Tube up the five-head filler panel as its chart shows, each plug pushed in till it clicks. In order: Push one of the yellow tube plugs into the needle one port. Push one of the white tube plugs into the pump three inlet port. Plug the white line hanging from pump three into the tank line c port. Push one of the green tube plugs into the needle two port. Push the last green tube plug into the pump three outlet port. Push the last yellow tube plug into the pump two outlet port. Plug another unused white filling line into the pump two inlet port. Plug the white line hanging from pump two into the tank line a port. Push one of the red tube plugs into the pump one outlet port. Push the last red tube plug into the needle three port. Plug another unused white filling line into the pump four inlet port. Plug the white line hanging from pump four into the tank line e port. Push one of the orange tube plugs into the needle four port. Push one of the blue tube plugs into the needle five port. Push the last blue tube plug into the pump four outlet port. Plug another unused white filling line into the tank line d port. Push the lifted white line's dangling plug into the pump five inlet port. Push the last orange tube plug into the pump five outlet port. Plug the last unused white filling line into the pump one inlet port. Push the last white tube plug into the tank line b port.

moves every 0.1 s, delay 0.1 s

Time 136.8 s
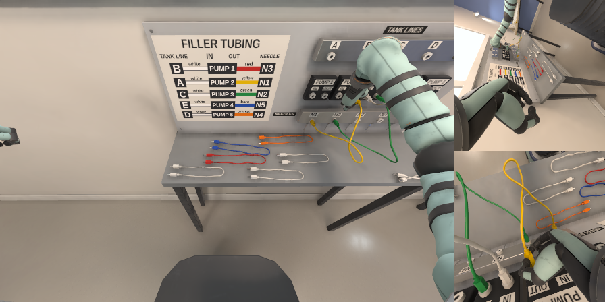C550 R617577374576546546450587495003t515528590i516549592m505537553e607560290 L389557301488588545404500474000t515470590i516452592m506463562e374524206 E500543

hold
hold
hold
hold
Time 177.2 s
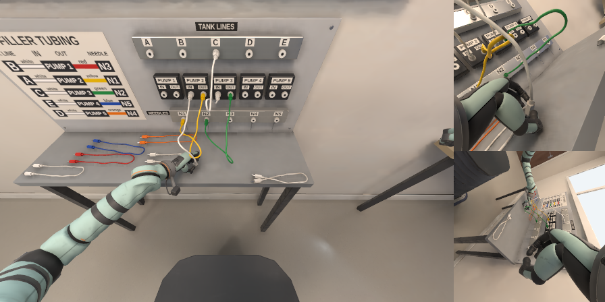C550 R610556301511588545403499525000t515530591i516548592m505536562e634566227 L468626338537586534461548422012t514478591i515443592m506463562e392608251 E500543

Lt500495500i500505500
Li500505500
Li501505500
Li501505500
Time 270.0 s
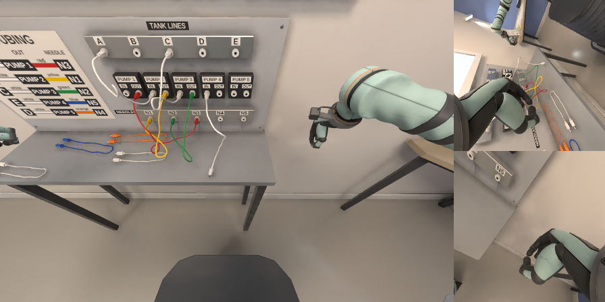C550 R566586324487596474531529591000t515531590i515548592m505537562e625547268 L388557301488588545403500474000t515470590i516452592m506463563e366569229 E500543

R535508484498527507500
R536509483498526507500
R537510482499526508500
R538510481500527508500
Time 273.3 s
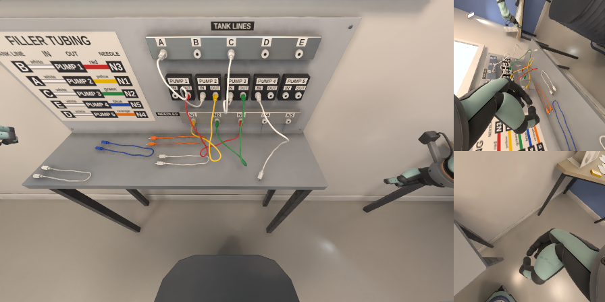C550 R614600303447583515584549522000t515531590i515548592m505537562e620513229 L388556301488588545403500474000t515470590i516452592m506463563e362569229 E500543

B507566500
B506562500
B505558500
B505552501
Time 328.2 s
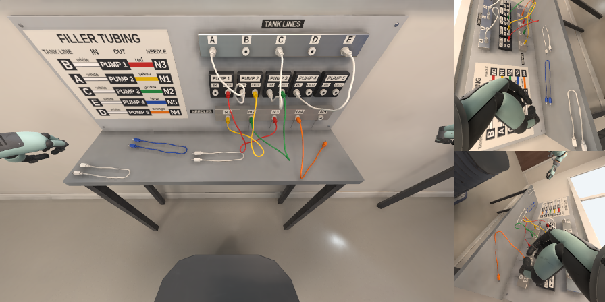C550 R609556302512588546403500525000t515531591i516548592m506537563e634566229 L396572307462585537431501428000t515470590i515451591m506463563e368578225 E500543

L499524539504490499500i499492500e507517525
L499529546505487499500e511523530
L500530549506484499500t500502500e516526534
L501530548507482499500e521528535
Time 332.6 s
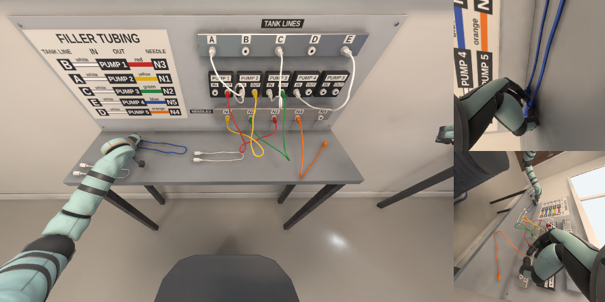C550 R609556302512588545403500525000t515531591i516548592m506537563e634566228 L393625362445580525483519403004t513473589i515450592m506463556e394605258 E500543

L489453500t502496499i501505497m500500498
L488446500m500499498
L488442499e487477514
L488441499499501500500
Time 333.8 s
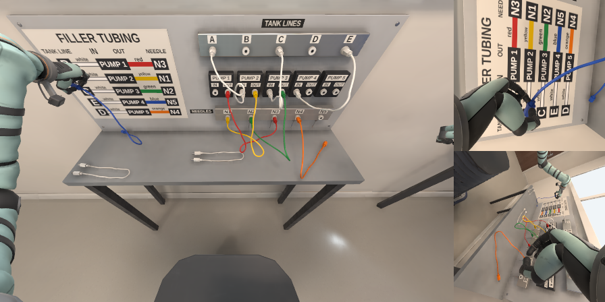C550 R609556302512588546403500525000t515531591i516548592m506537563e634566228 L383553362449578536458514410005t514473590i516450591m506462553e381568275 E500543

L501441498499516504500t501489495i501511494e506462517
L503441496499516504500i501511493e508460516
L507442492500517504500t502488495i502513493
L513444485501517504500
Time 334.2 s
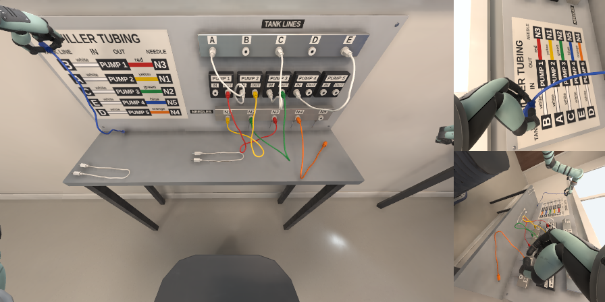C550 R609556302512588546403500525000t515531591i516548592m506537563e634566228 L384528361455576547436509423004t513473589i515450592m506462553e384550282 E500543

L519449477501516504500
L525459469500516504500
L529467462500516503500
L533478458501515503500
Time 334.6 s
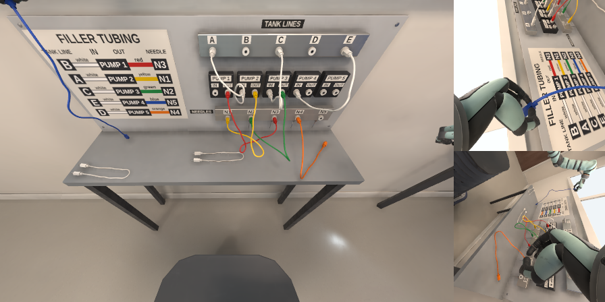C550 R609556302512588546403500525000t515531591i516548592m506537563e634566228 L394508351463573558419505442004t513473590i515451592m506462553e383537280 E500543

L535486456501515503500
L535492455500514502500e491493487
L535495456500512502500
L532496460500510501500
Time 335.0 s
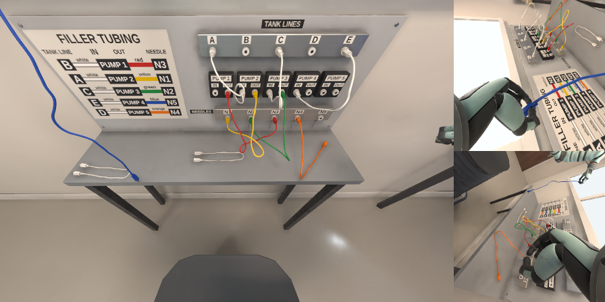C550 R609556302512588545403500525000t515531591i516548592m506537563e634566228 L410502332472570566408501460004t513473590i515451592m506462553e379534273 E500543

L527496466499508500500
L520498475499505500500
L514498483499503500500
L507499491
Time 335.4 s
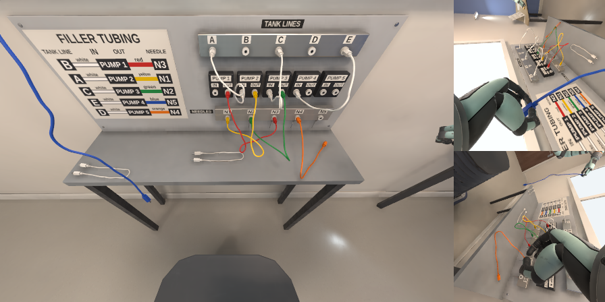C550 R609556302512588546403500525000t515531591i516548592m506537563e634566228 L421500320477569569405500469004t514473590i515451592m506462553e377531269 E500543

Lt501489495i502511493
Lt501493497i502507495
Lt500495498i501506496
hold
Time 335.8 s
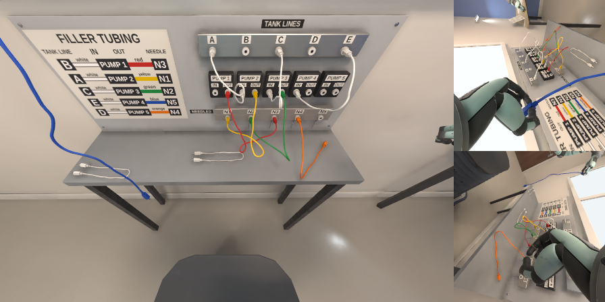C550 R609556302512588546403500525000t515531591i516548592m506537563e634566228 L422500318478569569405500470004t513473590i516451592m506462553e377531268 E500543

hold
L499499498
hold
hold
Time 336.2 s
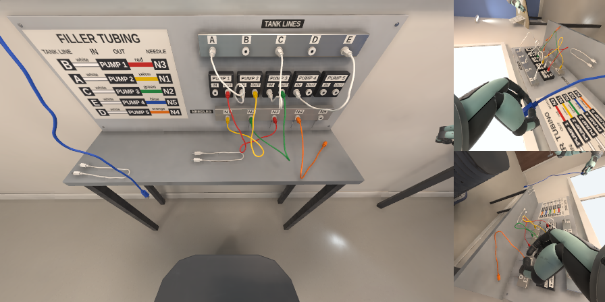C550 R609556302512588546403500525000t515531591i516548592m506537563e634566228 L422500318478569569405500470004t513473590i515451592m506462553e377531268 E500543

hold
hold
hold
hold
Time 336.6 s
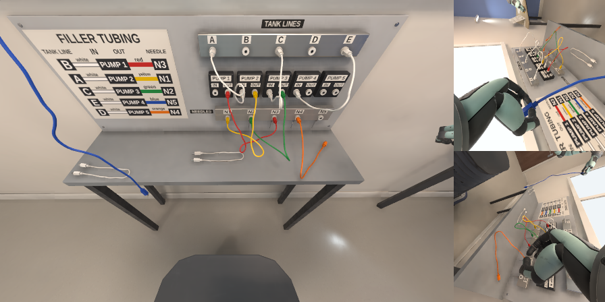C550 R609556302512588546403500525000t515531591i516548592m506537563e634566228 L422501318478569569405500470004t513473590i515451592m506462553e377531268 E500543

hold
hold
hold
hold
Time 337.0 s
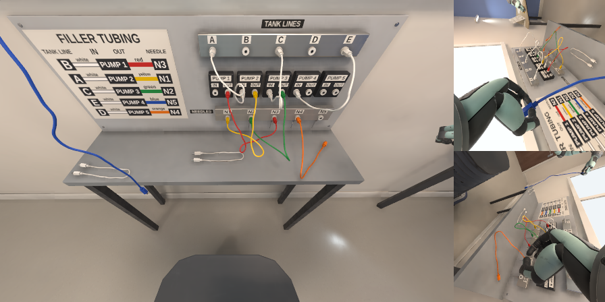C550 R609556302512588546403500525000t515531591i516548592m506537563e634566228 L422501318478569569405500470004t513473590i515451592m506462553e377531268 E500543

hold
hold
hold
hold
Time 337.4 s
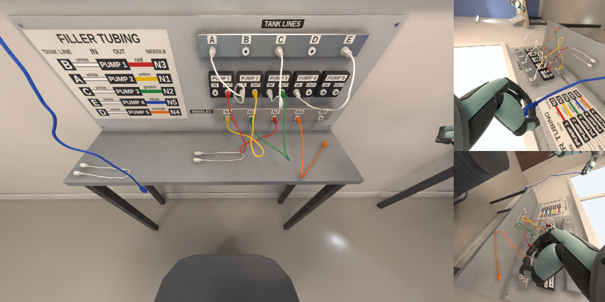C550 R609556302512588546403500525000t515531591i516548592m506537563e634566228 L422501318478569569405500470004t513473590i515451592m506462553e377531268 E500543

hold
hold
B500496500
B500489500
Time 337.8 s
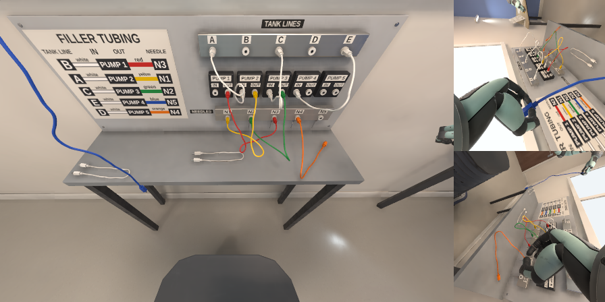C550 R609556302512588546403500525000t515531591i516548592m506537563e634566228 L422501318478569569405500470004t513473590i515451592m506462553e377531268 E500543

B500483500
B500477500
B501470500
B501464500
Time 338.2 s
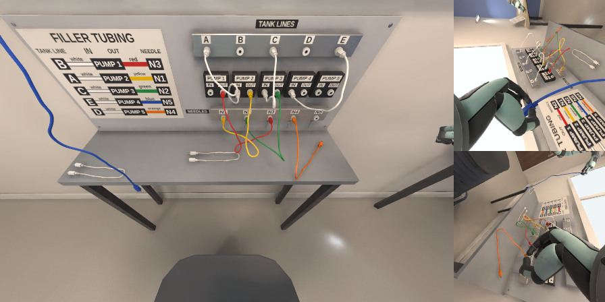C550 R609556302512588546403500525000t515531591i516548592m506537563e637566228 L422501318479569569405500470004t513473590i515451592m506462553e380531268 E500543

B500458500
B500453500
B501449500
B501444500
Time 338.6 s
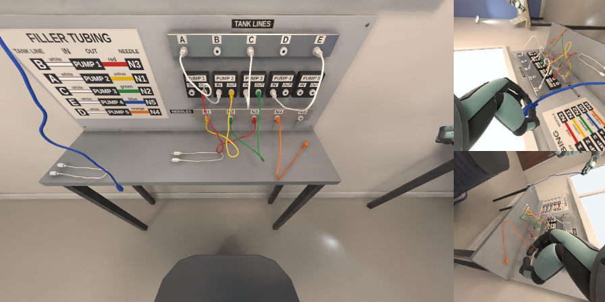C550 R609556302512588546403500525000t515531591i516548592m506537563e637566228 L422501318479569569405500470004t513473590i515451592m506462553e380531268 E500543

B501440500
B501437500
B501433500
B501431500
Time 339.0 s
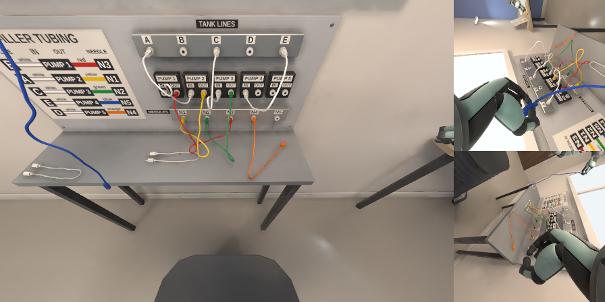C550 R609556302512588545403500525000t515531591i516548592m506537563e638566228 L422501318478569569405500470004t513473590i515451592m506462553e381531268 E500543

B501430500
B501429500
B501428500
B501428500
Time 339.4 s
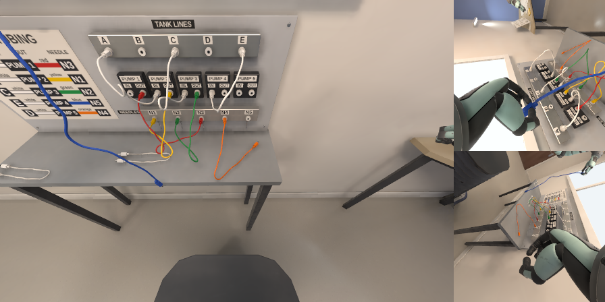C550 R609556302512588546403500525000t515531591i516548592m506537563e638566228 L422501318478569569405500470004t513473590i515451592m506462553e381531268 E500543

B501428500
B501430500
B501432500
B501434500
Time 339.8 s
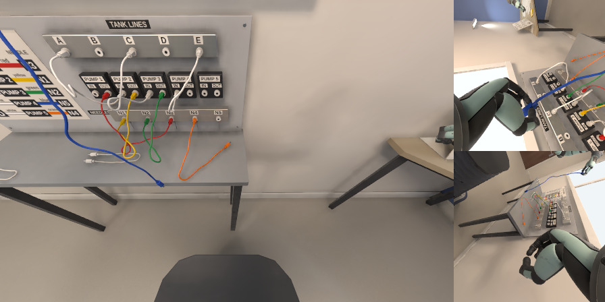C550 R608556302512588546403500525000t515531591i516548592m506537563e637566228 L422500318478569569405500470004t513473590i515451592m506462553e380531268 E500543

B501437500
B501441500
B501445500
B500450500
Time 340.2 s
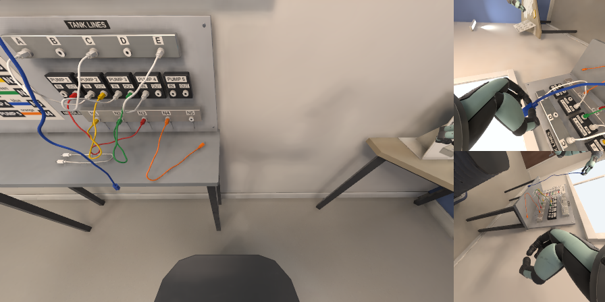C550 R608556302511588546403500525000t515531591i516548592m506537563e636566228 L422500318478569569405499470004t513473590i515451592m506462553e379531268 E500543

B500455500
B501461500
B501466500
B500472500
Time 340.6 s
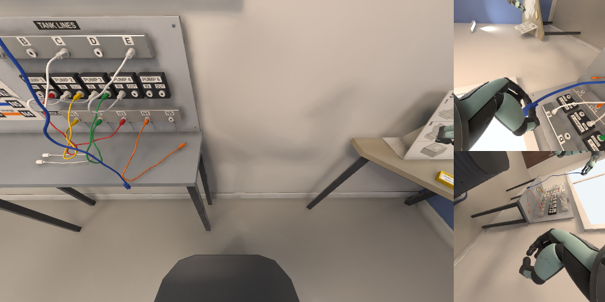C550 R608556302511588546403500525000t515531591i516548592m506537563e635566228 L421500318478569569405499470004t513473590i515451592m506462553e377531268 E500543

L497499499 B500479500
B500485500
B500491500
hold
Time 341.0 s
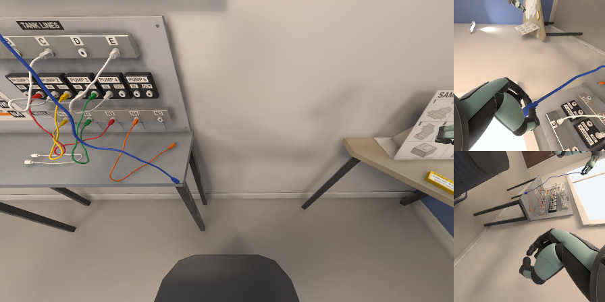C550 R608556302511588546403500525000t515531591i516548592m506537563e633566228 L421500318478569569405499470004t513473590i515451592m506462553e376531268 E500543

hold
hold
hold
hold
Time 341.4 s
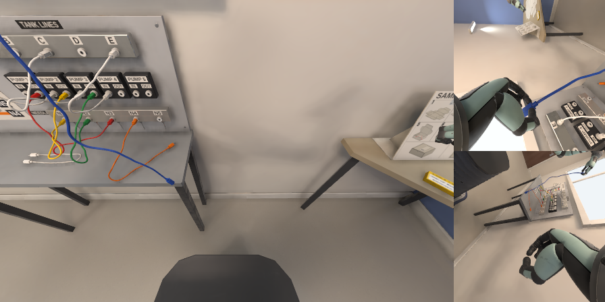C550 R609556302512588546403500525000t515531591i516548592m506537563e634566228 L422501318478569569405500470004t513473590i515451592m506462553e377531268 E500543

hold
hold
hold
hold
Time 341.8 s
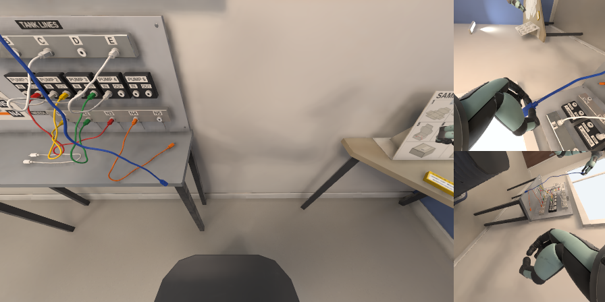C550 R609556302512588546403500525000t515531591i516548592m506537563e634566228 L422500318478569569405500470004t513473590i515451592m506462553e377531268 E500543

hold
hold
hold
hold
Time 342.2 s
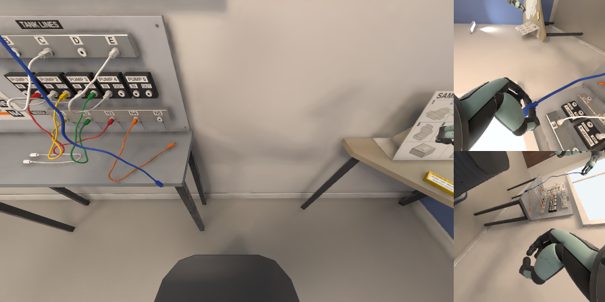C550 R609556302512588546403500525000t515531591i516548592m506537563e634566228 L422500318478569569405500470004t513473590i515451592m506462553e377531268 E500543

hold
hold
hold
hold
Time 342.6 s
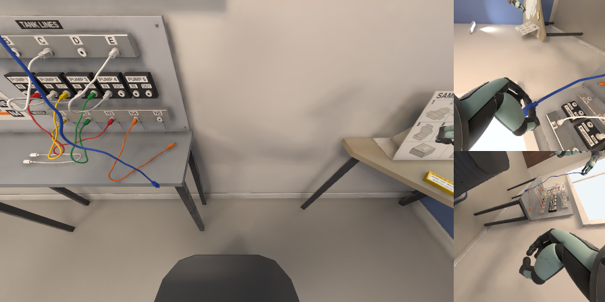C550 R609556302512588546403500525000t515531591i516548592m506537563e634566228 L422500318478569569405500470004t513473590i515451592m506462553e377531268 E500543

hold
hold
hold
hold
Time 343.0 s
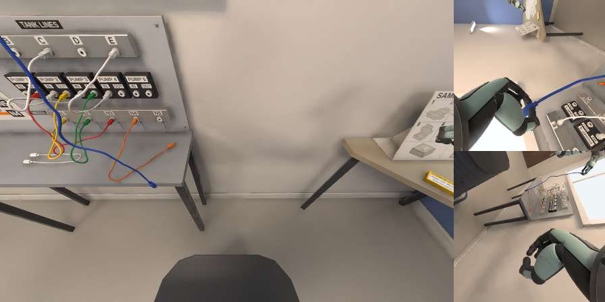C550 R609556302512588546403500525000t515531591i516548592m506537563e634566228 L422500318478569569405500470004t513473590i515451592m506462553e377531268 E500543

hold
hold
L500498500
L502498509
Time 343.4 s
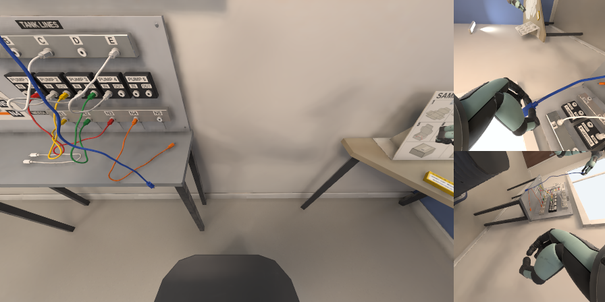C550 R609556302512588546403500525000t515531591i516548592m506537563e634566228 L422500318478569569405500470004t513473590i515451592m506462553e377531268 E500543

L505497520
L509497533t500494497i502507496
L512499543t500492496i502508495
L513504548t500491496i502509495e529510536
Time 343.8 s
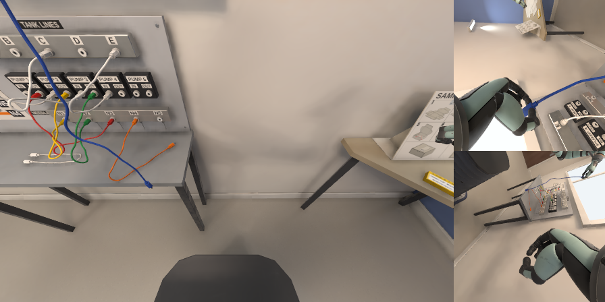C550 R609556302512588546403500525000t515531591i516548592m506537563e634566228 L424500330478570568405500470004t513473590i516451592m506462553e384531279 E500543

L513511547501500501500t500490495i501510494
L513524540498501503500t501489495i501512493
L511535531496502507500t502487494i502513492
L507544519493503510500
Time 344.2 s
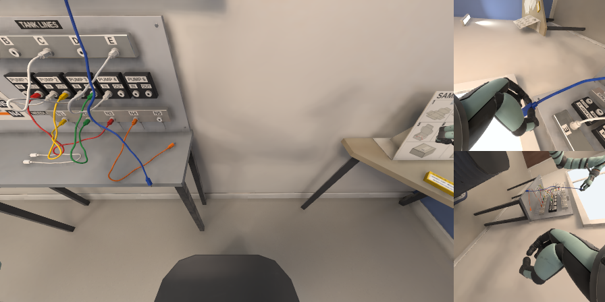C550 R609556302512588545403500525000t515531591i516548592m506537563e633566228 L430508349477571566404495472004t512473590i518451592m506462553e393537289 E500543

L504550508491504513500i499511493
L503552503490504515500e501520503
L503552501489504516500e502518503
L502552500489504517500e502515503
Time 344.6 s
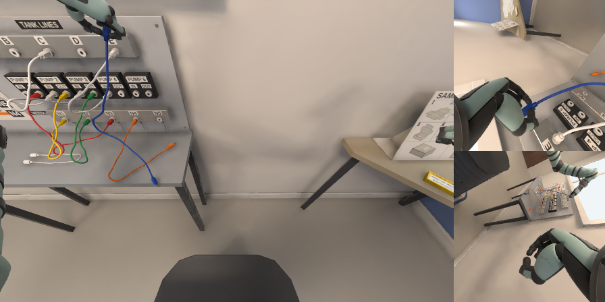C550 R609556302512588546403500525000t515531591i516548592m506537563e634567228 L432531354465574558406472479004t511473590i515451592m506462553e394545291 E500543

L502553499489504518500e503515503
L502553499489503518500e505515504
L502552499490502518500e506515504
L501552499492501518500e507519504
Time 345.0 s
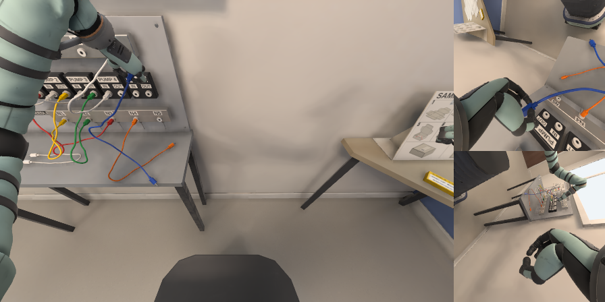C550 R609556302512588546403500525000t515531591i516548592m506537563e634566228 L432555354448571548417445491004t511473590i515451592m506462553e395552292 E500543

L500552499494501516500e508522504
L500552499495500514500e508526502
L500553500496500512500t503489495i502511493e509530501
L499553501498500507500t503488494i502512492e508536497
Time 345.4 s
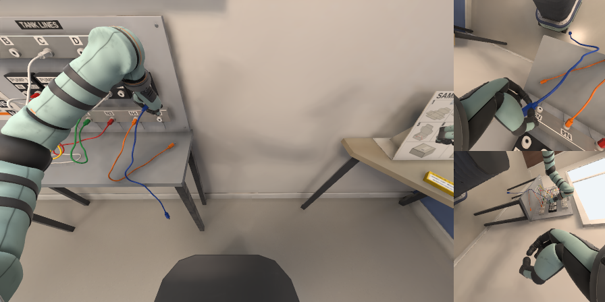C550 R609556302512588546403500525000t515531591i516548592m506537563e634566228 L432579354432560542433426497003t512472590i515451592m506462553e398563293 E500543

L497551503499500502500i503512492e507539494
L493545512i501512492
L490536520
L489521524
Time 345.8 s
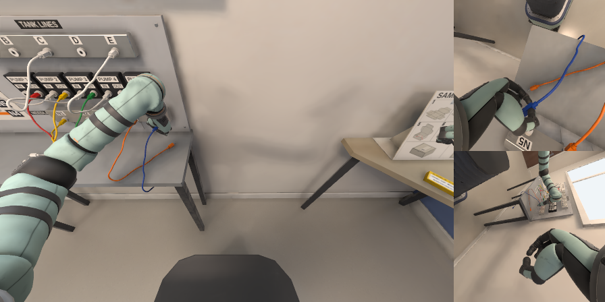C550 R609556302512588546403500525000t515531591i516548592m506537563e634566228 L430600358430558540436423499004t512473590i515451592m506462553e402577291 E500543

L489506524501501500500
L491498517
L494496509
L496497503t502489494i501510494
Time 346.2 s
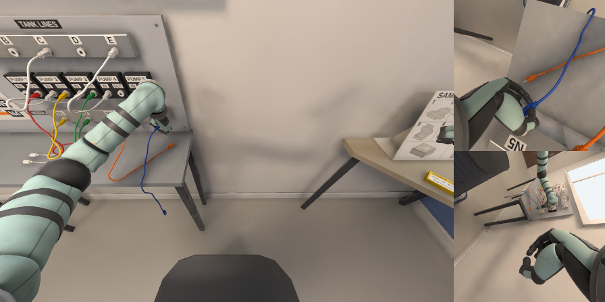C550 R609556302512588546403500525000t515531591i516548592m506537563e634566228 L427604367430558541436423499004t513473590i516452592m506462553e405577292 E500543

Lt502493496i500506496
Lt501494497i500505497
hold
hold
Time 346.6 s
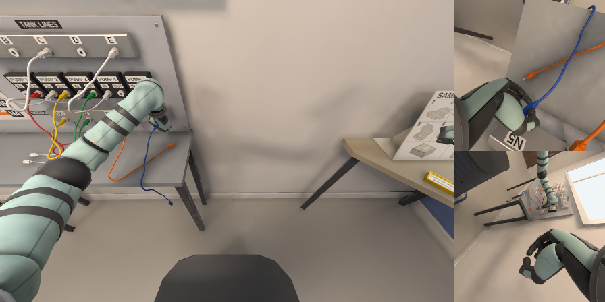C550 R609556302512588546403500525000t515531591i516548592m506537563e634566228 L426604367430558541436423499004t513473590i515451592m506462553e405577292 E500543

hold
hold
hold
hold
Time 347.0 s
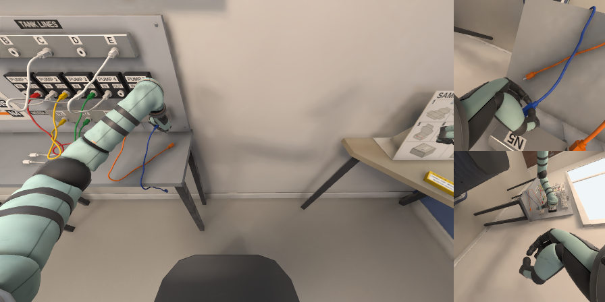C550 R609556302512588546403500525000t515531591i516548592m506537563e634566228 L426604367430558541436423499004t513473590i515451592m506462553e405577292 E500543

hold
hold
hold
hold
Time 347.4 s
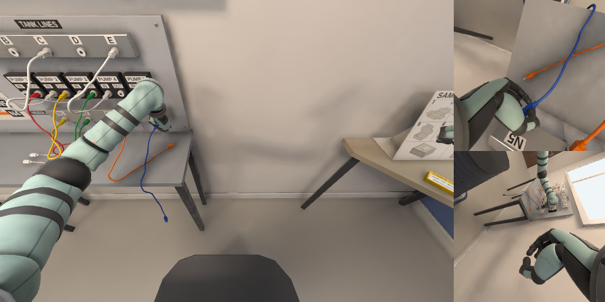C550 R609556302512588546403500525000t515531591i516548592m506537563e634566228 L426604367430558541436423499004t513473590i515451592m506462553e405577292 E500543

hold
hold
hold
hold
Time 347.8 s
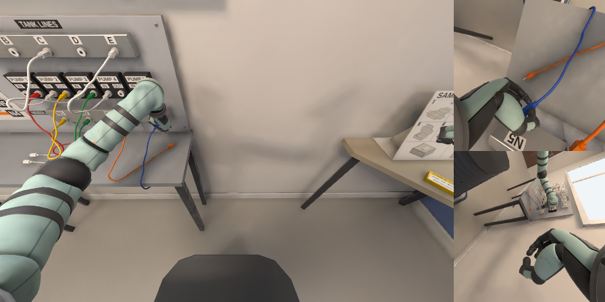C550 R609556302512588546403500525000t515531591i516548592m506537563e634566228 L426604367430558541436423499004t513473590i515451592m506462553e405577292 E500543

hold
hold
hold
hold
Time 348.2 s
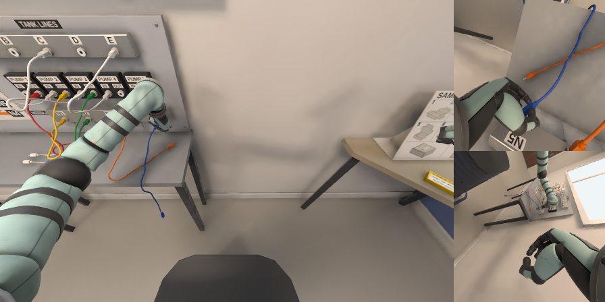C550 R609556302512588546403500525000t515531591i516548592m506537563e634566228 L426604367430558541436423499004t513473590i515451592m506462553e405577292 E500543

hold
hold
hold
hold
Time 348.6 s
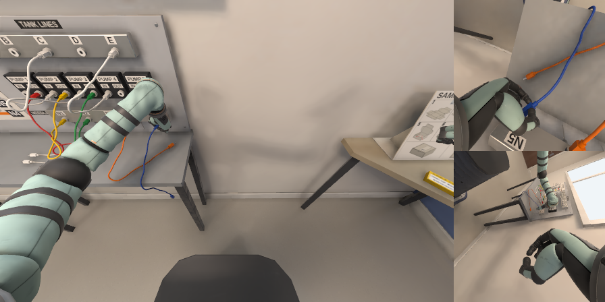C550 R609556302512588546403500525000t515531591i516548592m506537563e634566228 L426604367430558541436423499004t513473590i515451592m506462553e405577292 E500543

hold
hold
hold
hold
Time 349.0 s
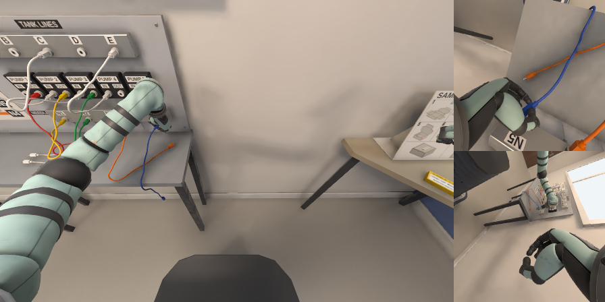C550 R609556302512588546403500525000t515531591i516548592m506537563e634566228 L426604367430558541436423499004t513473590i515451592m506462553e405577292 E500543

hold
hold
hold
hold
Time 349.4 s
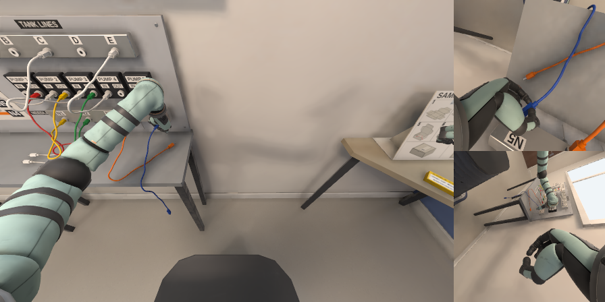C550 R609556302512588546403500525000t515531591i516548592m506537563e634566228 L426604367430558541436423499004t513473590i515451592m506462553e405577292 E500543

hold
hold
hold
hold
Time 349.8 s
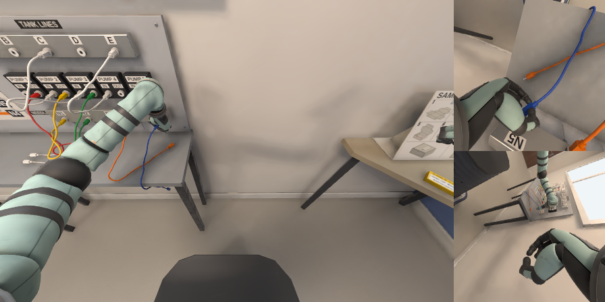C550 R609556302512588546403500525000t515531591i516548592m506537563e634566228 L426604367430558541436423499004t513473590i515451592m506462553e405577292 E500543

hold
hold
hold
hold
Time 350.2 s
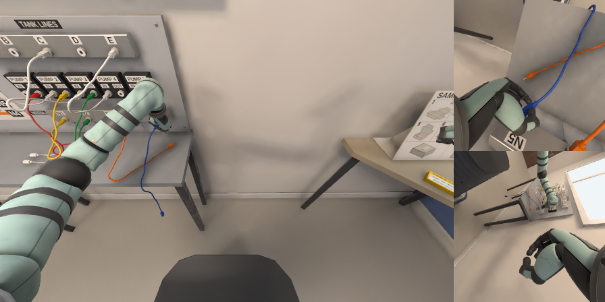C550 R609556302512588546403500525000t515531591i516548592m506537563e634566228 L426604367430558541436423499004t513473590i515451592m506462553e405577292 E500543

hold
hold
hold
hold
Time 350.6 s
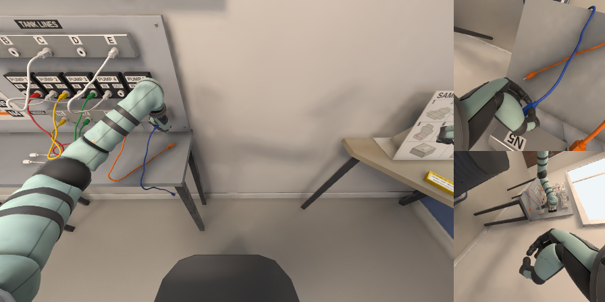C550 R609556302512588546403500525000t515531591i516548592m506537563e634566228 L426604367430558541436423499004t513473590i515451592m506462553e405577292 E500543

hold
hold
hold
hold
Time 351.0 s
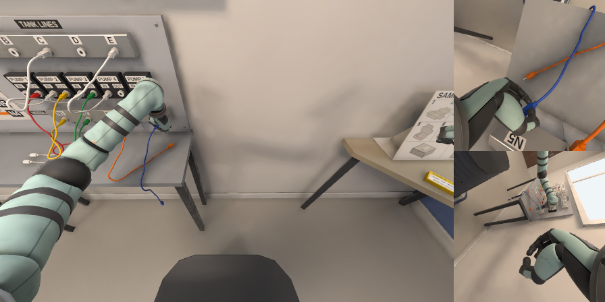C550 R609556302512588546403500525000t515531591i516548592m506537563e634566228 L426604367430558541436423499004t513473590i515451592m506462553e405577292 E500543

hold
hold
hold
hold
